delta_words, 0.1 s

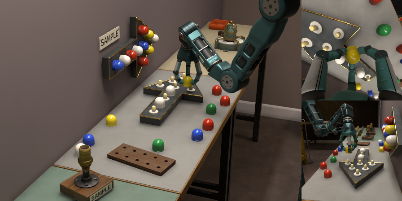R 155 779 1968, 0 100 -1, -10 -1 -99, 34, tips 0 -22 151, 23 13 151, -23 13 151. Base. Camera 887, 0 41 91, 100 0 0

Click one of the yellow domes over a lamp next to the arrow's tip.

R right 3 up 2 away 54 tipaway 1 cw 6 close 15t500528484i460480471m539480473
